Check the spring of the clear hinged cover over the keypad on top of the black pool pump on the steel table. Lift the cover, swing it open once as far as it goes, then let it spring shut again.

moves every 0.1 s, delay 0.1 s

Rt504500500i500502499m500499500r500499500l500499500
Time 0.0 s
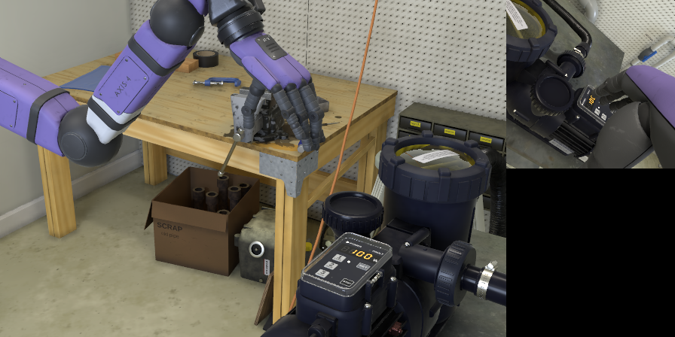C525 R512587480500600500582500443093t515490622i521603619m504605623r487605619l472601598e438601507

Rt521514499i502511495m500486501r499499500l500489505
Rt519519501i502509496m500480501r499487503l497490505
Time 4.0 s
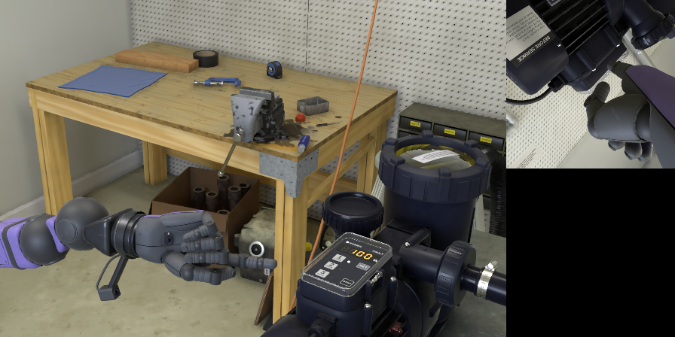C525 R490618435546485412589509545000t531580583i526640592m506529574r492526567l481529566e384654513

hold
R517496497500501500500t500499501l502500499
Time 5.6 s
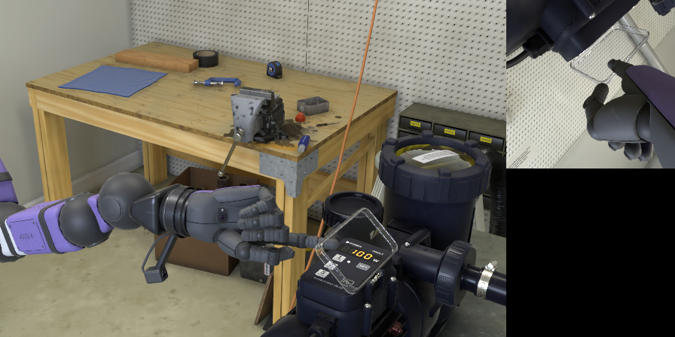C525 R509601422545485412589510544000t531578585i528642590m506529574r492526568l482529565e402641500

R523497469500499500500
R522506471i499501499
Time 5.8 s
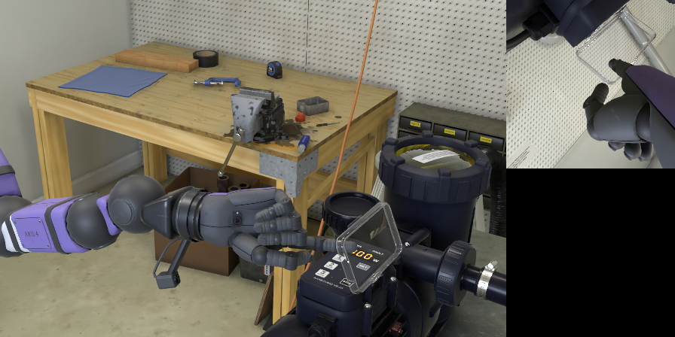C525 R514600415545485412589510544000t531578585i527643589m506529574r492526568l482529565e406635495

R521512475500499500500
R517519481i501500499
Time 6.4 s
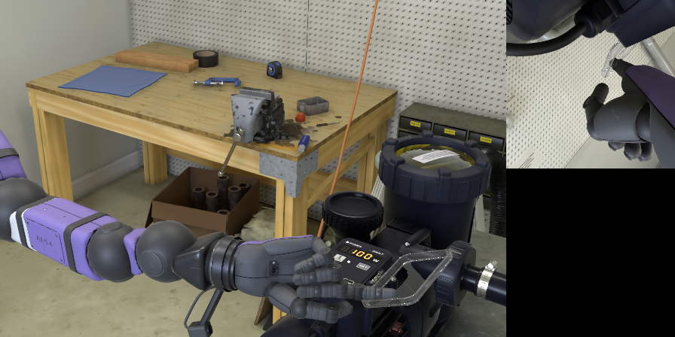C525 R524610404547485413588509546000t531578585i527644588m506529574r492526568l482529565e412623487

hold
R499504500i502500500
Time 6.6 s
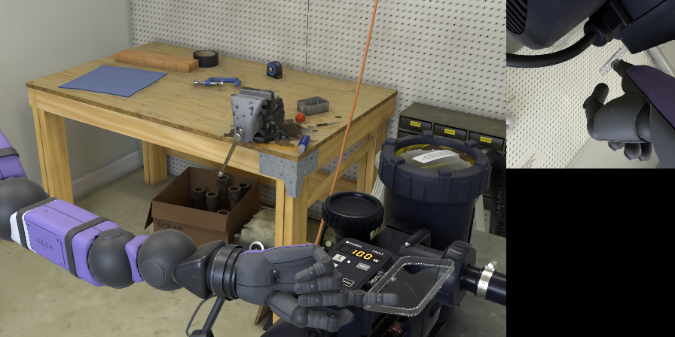C525 R524611404547485413588508546000t531578585i524644588m506529574r492526568l482529565e412623487

R499504500500500501500
Ri502500501
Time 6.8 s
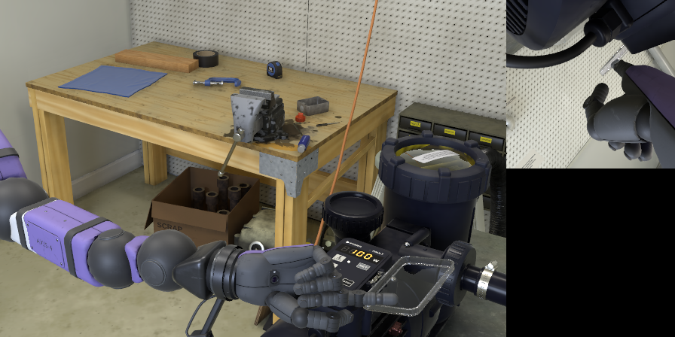C525 R524611404547485413588508546000t531578585i523644588m506529574r492526568l482529565e412623487

Ri502500501
R498502500t498486517i500481520m500508521r498507522l501502513
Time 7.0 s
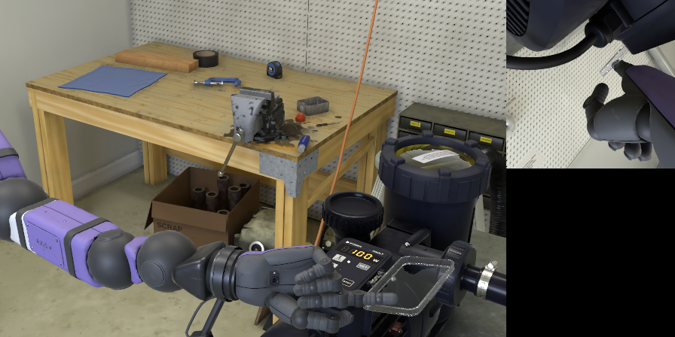C525 R524612404547485413588508547000t531578585i522644588m506529574r492526568l482529565e412623487

R492500499t488443536i499435535m499547547r495547550l495523538
R483498497t487430535i500431532m498566544r493567547l488561536
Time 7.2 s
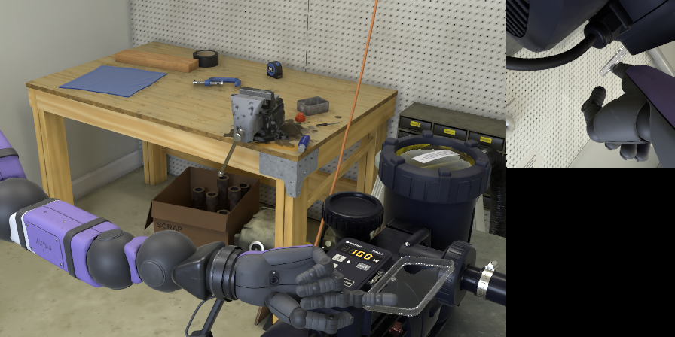C525 R524612404547485413588508547000t531571594i520634599m506532587r491529582l481529573e412623487

R474495494t487431519i500464513m499560525r498565526l490565519
R468491492t492456503i500508498m500533504r500538504l497544499
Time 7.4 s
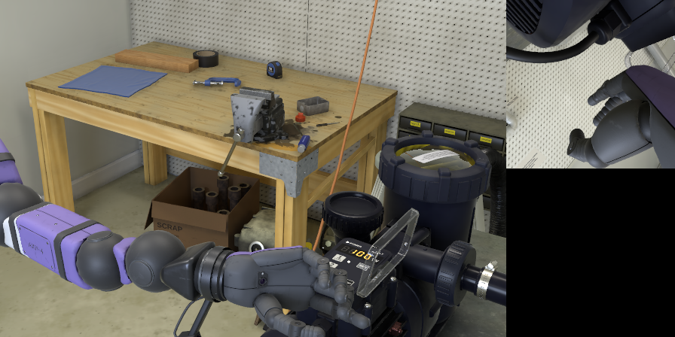C525 R519611403547485413588509546044t521523622i521583623m504580622r487577620l473568606e410625487

R460489490i500522496m500517500r501515499l502516495
R455486492i500517496r500505499l501509496
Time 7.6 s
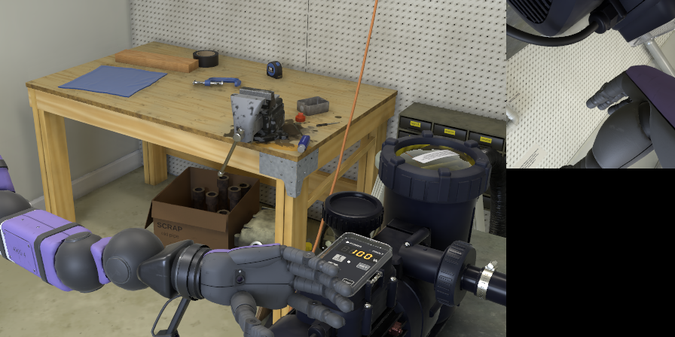C525 R512609401547485413588509546085t516495623i521592622m504598623r487600620l471594602e406628486

R451483497r500504499
R451481502r500504499l499505498
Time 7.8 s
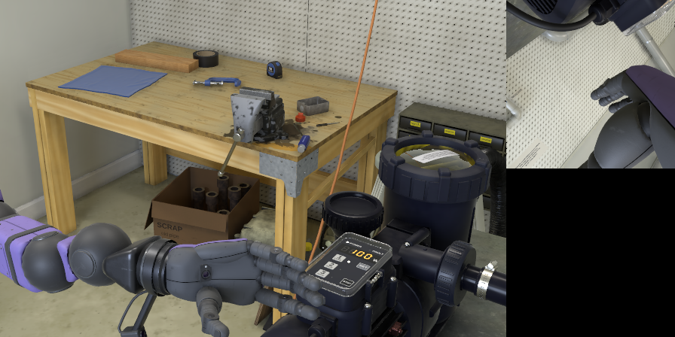C525 R502606399547485413588509546093t515491622i521602620m504605623r487602620l472598600e400632486

R457483505l500502499
R467486506
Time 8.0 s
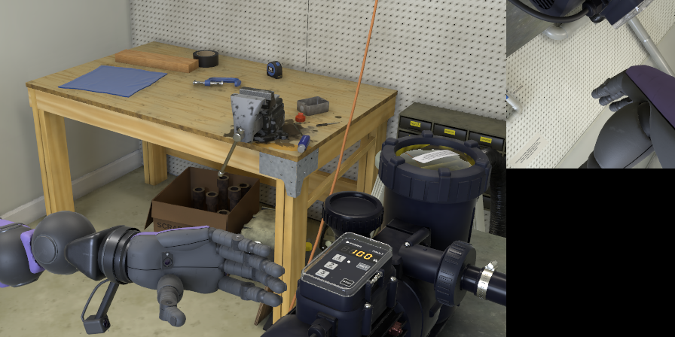C525 R494603400547485413588509546093t515491622i521603619m504605623r487604619l472601599e395636486

R482491504
hold
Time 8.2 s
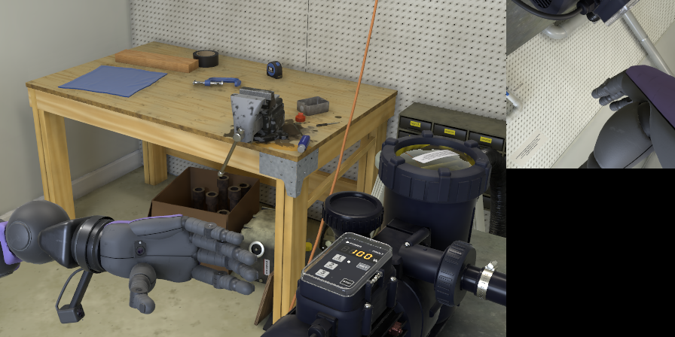C525 R486600401547485413588509546093t515491622i521603619m504605623r487606619l472601599e391638486

hold
hold
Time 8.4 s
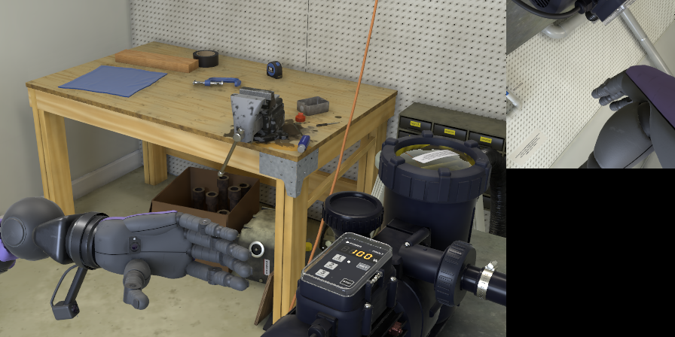C525 R485599401547485413588509546093t515491622i521603619m504605623r487606619l472601598e390638486

hold
hold
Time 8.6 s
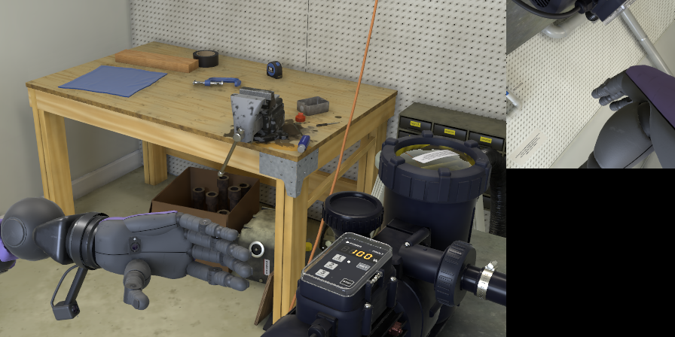C525 R485599401547485413588509546093t515491622i521603619m504605623r487606619l472601598e390638486

hold
hold
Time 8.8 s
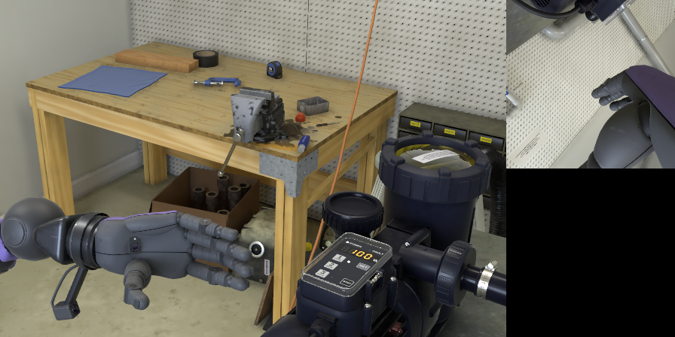C525 R485599401547485413588509546093t515491622i521603619m504605623r487606619l472601598e390638486

hold
hold
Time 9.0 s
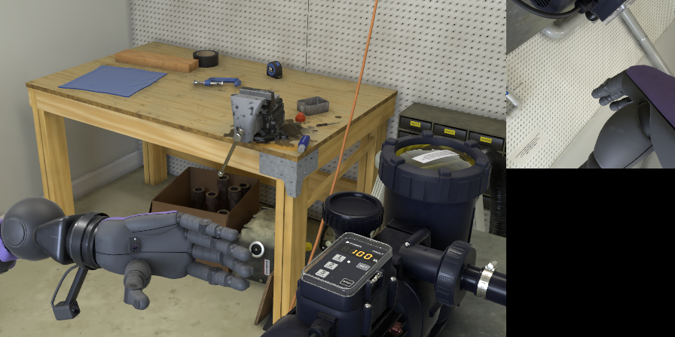C525 R485599401547485413588509546093t515491622i521603619m504605623r487606619l472601598e390638486

done
